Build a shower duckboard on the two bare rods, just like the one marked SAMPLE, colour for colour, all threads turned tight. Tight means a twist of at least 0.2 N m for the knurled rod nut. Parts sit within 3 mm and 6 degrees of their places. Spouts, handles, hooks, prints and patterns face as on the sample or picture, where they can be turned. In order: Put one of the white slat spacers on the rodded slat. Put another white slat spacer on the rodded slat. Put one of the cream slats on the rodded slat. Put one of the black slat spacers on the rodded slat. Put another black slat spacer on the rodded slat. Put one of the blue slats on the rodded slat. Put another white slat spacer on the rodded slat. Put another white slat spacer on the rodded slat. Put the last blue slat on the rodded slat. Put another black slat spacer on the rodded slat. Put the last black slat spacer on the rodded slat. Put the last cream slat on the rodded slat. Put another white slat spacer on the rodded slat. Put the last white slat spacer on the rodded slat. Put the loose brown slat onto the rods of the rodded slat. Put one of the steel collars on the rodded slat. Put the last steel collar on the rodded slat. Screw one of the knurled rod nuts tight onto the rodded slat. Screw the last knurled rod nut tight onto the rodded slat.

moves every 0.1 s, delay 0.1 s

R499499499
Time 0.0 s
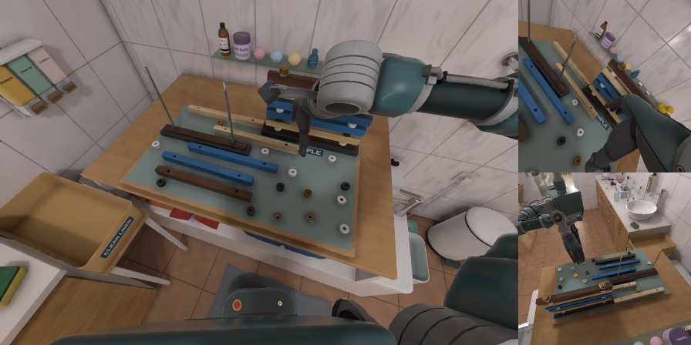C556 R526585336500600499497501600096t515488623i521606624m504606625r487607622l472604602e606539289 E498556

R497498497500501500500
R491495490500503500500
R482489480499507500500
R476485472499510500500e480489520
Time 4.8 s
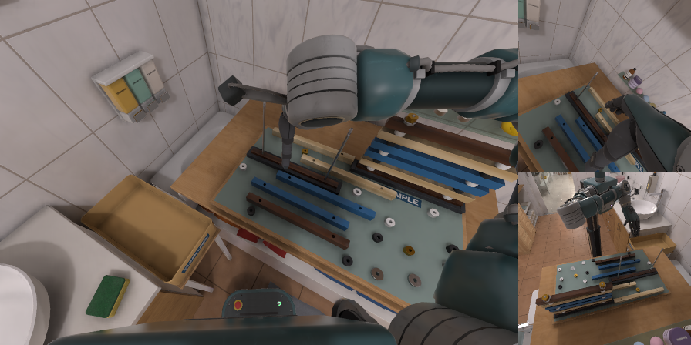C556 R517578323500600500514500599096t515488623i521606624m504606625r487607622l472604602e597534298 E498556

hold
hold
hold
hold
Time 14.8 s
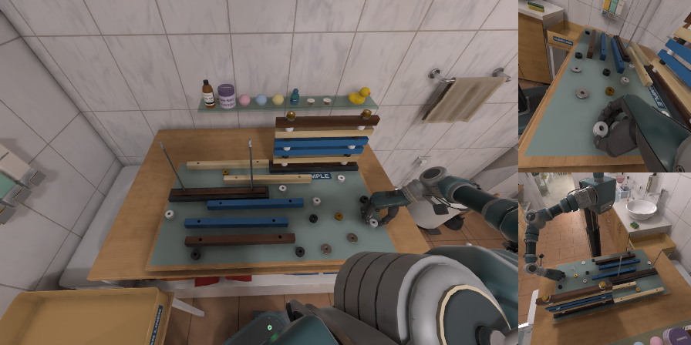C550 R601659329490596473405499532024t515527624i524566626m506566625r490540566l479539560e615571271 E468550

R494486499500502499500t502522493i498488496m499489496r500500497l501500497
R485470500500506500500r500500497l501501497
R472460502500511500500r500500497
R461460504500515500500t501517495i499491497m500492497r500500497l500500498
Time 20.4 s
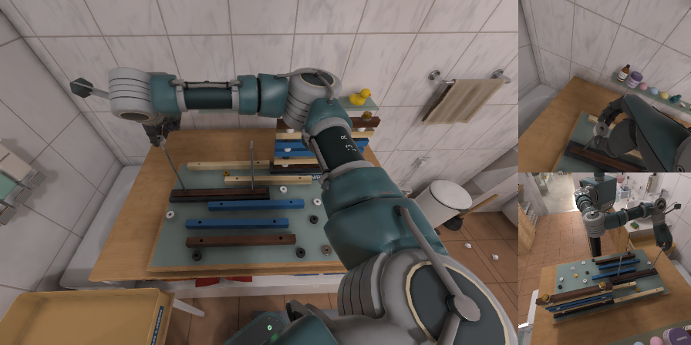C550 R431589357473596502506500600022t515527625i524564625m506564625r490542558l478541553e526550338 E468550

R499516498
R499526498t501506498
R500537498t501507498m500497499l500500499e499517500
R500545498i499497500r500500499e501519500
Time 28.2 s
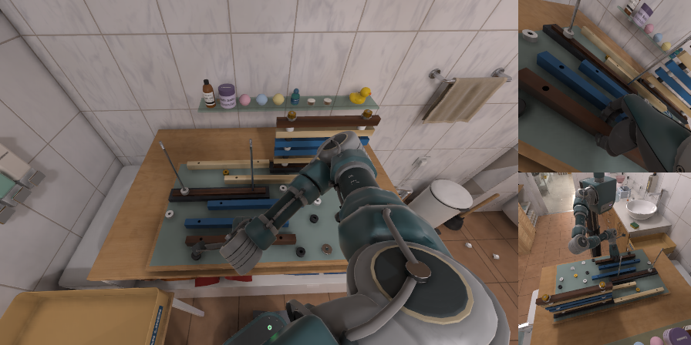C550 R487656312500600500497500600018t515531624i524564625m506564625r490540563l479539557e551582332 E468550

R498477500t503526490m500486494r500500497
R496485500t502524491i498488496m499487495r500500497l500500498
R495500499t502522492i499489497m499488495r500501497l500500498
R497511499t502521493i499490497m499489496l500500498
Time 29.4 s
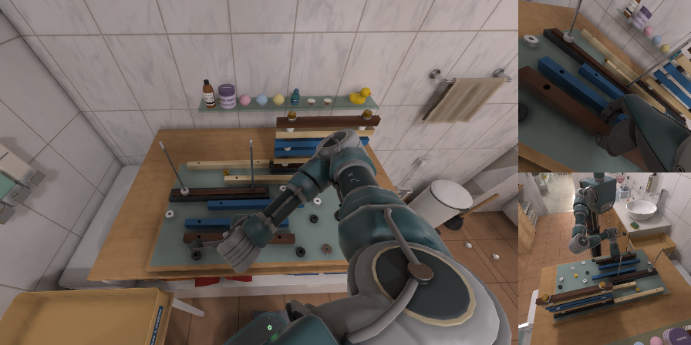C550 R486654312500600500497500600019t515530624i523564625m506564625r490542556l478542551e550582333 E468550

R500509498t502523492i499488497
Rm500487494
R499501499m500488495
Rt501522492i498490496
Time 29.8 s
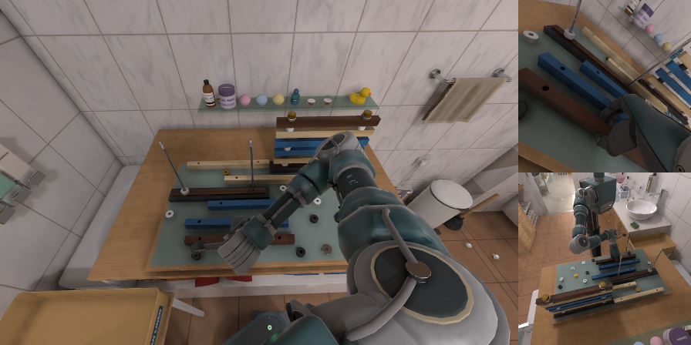C550 R486657312500600500497500600018t516530624i524564625m507563625r490543556l478542551e550583332 E468550

Rt501521493i498491497m499489496
R494499501500501499500t501520493m499490496
R485498504500502499500
R478498507500503500500t501521493m499489495
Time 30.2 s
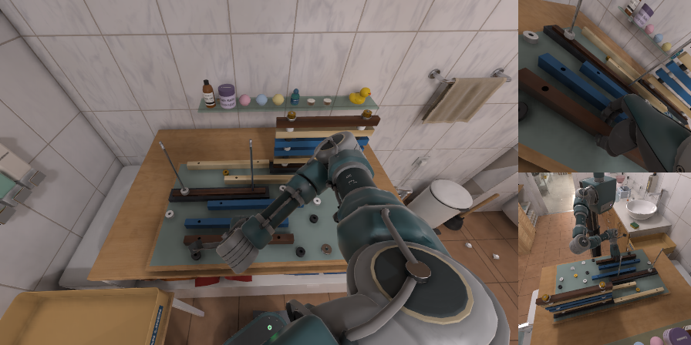C550 R483657313500600500499500600018t515530624i523564625m506564625r490543556l478542551e547583333 E468550

R478500507500503500500
R485501504
R493500501
hold
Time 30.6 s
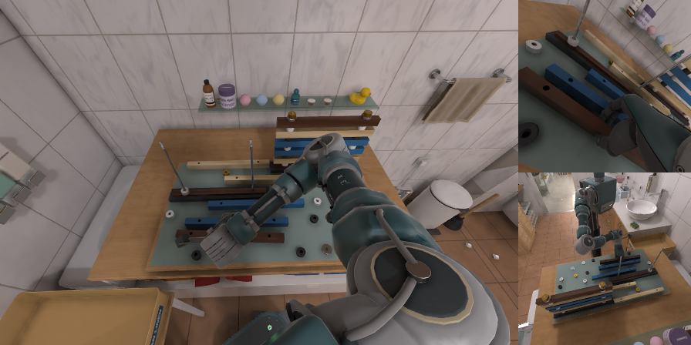C550 R477657315501600500501500600018t515530624i523564625m506563625r490543556l478542551e542584333 E468550

hold
R499501499t501517495i499492498m500492497
Rt500506498i500497499m500497499
Rt500499500i500501500m500501500
Rt500499500i500502500m500501500
Rt500499500i500502500m500502500
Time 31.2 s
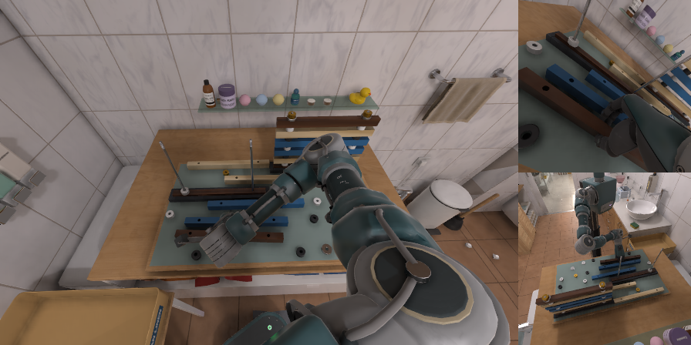C550 R477657316500600500501500600021t515528624i523565625m506564625r490543556l478542551e542585333 E468550

Rt500498500i500502500m500503500
Rt500498500i500502500m500503500
Rt500498500i500501500m500503500
R500499499
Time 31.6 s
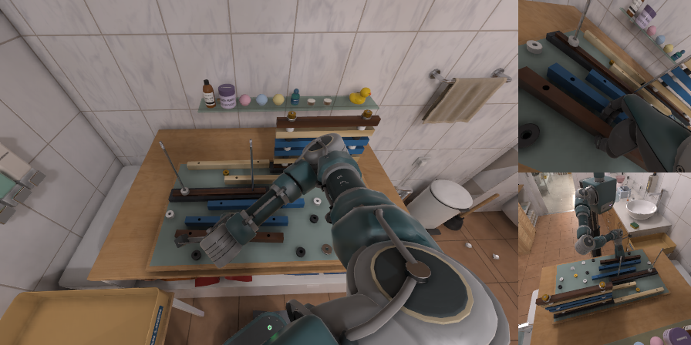C550 R477657316500600500501500600026t515526624i523568625m506567625r490543556l478542551e542585333 E468550

Rm500502500
R500498499
R500489498m499500500
R500480498m500499500e501489504
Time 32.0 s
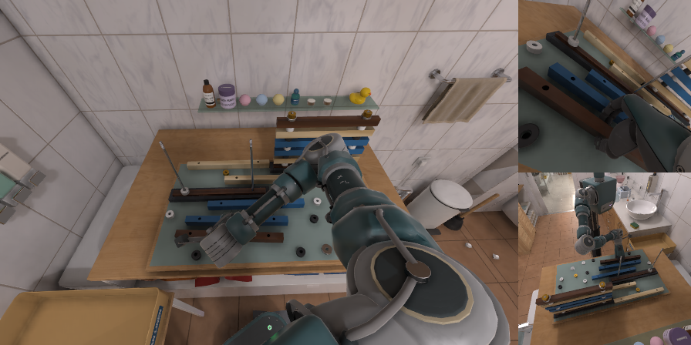C550 R477656315501600500501500600028t515525624i523568625m506569625r490543556l478542551e543584333 E468550

R499478498m500499500r500498504l500499503
R500483499i500501500m501500500r500499503
R500490499r500498506l501498506
R500496499r500499504
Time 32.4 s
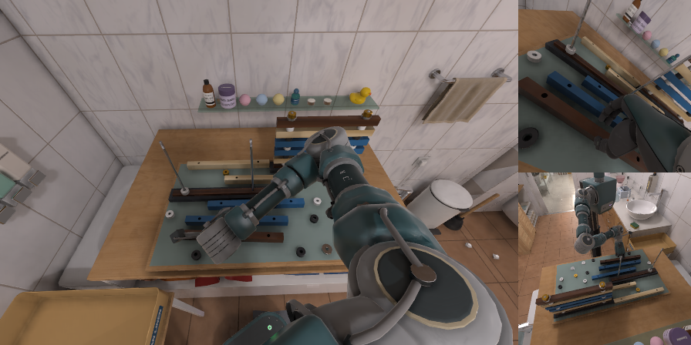C550 R477648315500600500501500600028t515525624i523568625m506568625r490542560l478540555e543580334 E468550

Rr500500504l500500503
Rr500500502l500500502
R502499500501501501500t500497500i500503500m500503500r500500502l500500502
R513497508501505502500t500494500i500506500m500506500
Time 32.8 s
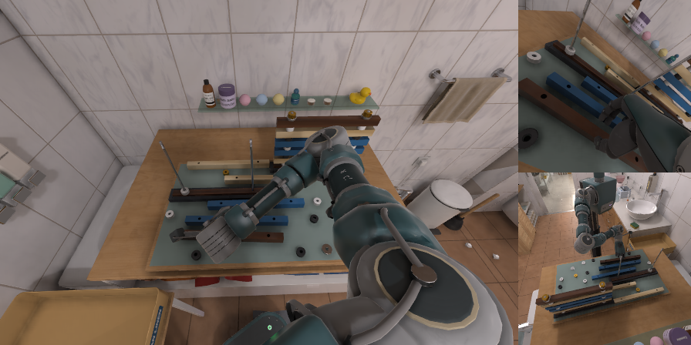C550 R478648316500600500502500600029t515525624i523569625m506569625r490541564l478539558e543580334 E468550

R527494517502510504500r500500502
R539492525503514506500r500499501e548485494
R546492527503516507500r500499501e555482489
R550493525503517507500e558481484
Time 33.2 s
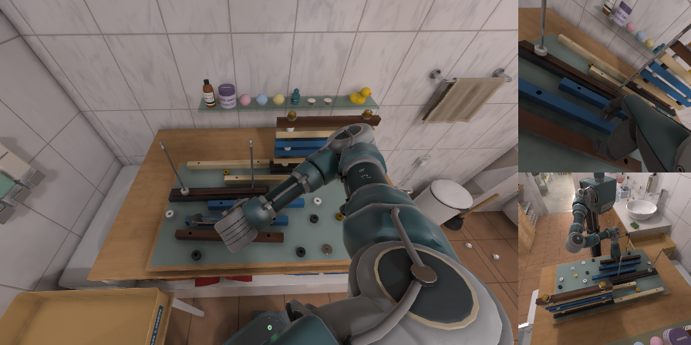C550 R491645325493600504519497598040t515520624i523574625m506574625r490540566l478539559e561575332 E468550

R553496520503517506500
R555499515503516506500
R556501512503515506500
R557502510503514505500
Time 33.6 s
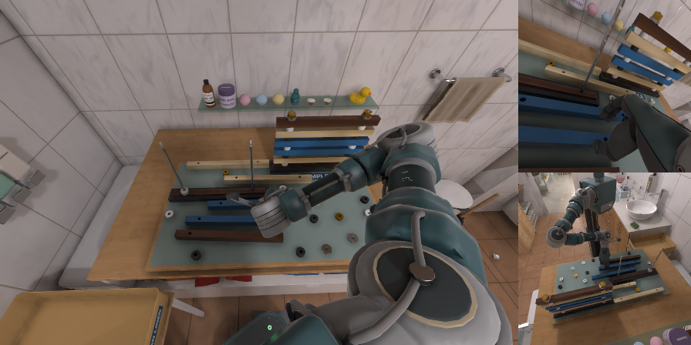C550 R513645333485598510541497591040t515520624i523574625m506574625r490540566l478539559e584569321 E468550

R557502508503514505500
R557503506503514505500
R557504505503513505500
R557504504502512505500
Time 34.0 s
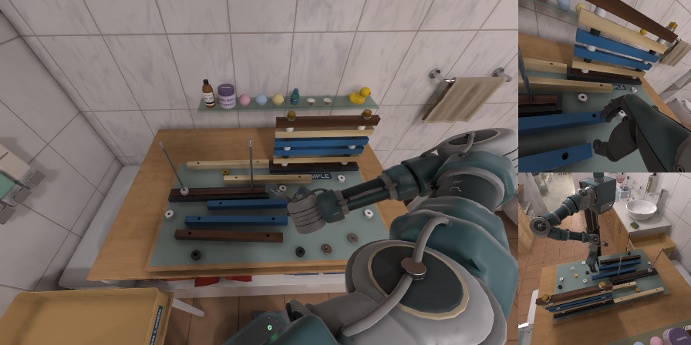C550 R536646336481597517558497581040t515519624i523574625m506574625r490540566l478539559e601560306 E468550

R557503503502511504500
R557501502502510504500e525474457
R558501500502509503500e522474456
R558500499501507503500e516477457
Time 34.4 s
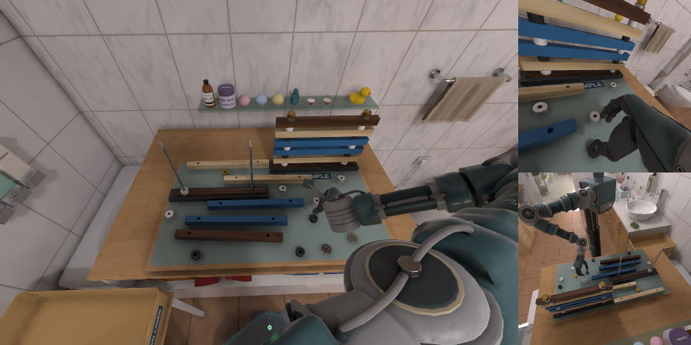C550 R559647338478595523570499572040t515519624i523574625m506574625r490540566l478539559e611550289 E468550

R558500498501505502500
R557499497501503501500
R556498495500502500500
R556499495
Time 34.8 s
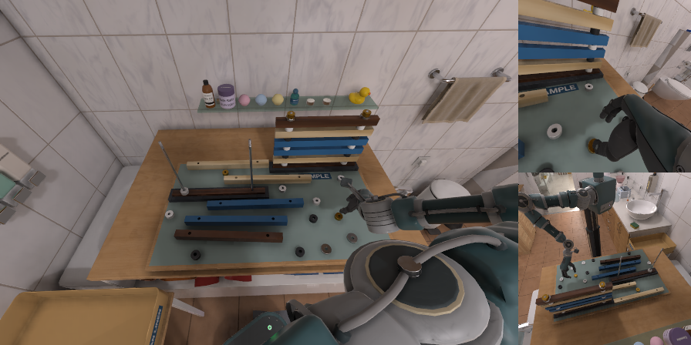C550 R583647337477594525573500568040t515519624i523574625m506574625r490540566l478539559e615540273 E468550

R553500495
R542504496
R528507497
R513505499
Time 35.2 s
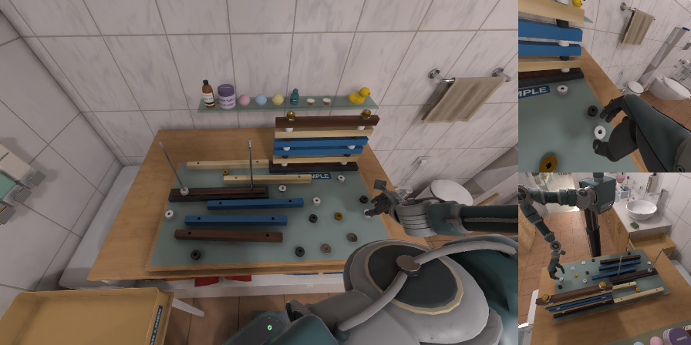C550 R600649336477594525573500568040t515519624i523574625m506574625r490540566l478539559e616537266 E468550

hold
hold
R498500500
R498502500
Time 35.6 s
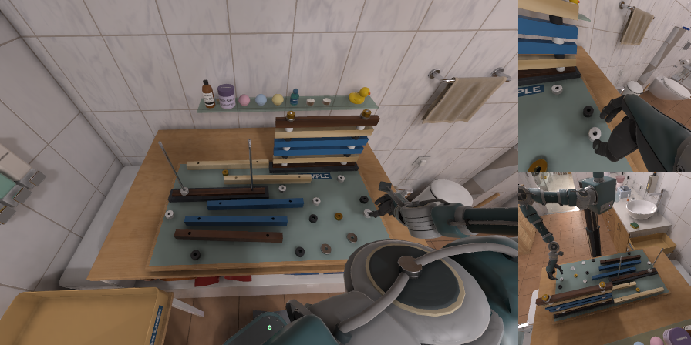C550 R602649336477594525574500568040t515519624i523574625m506574625r490540566l478539559e616537266 E468550

R496512502
R493522504
R493525504
R497520502
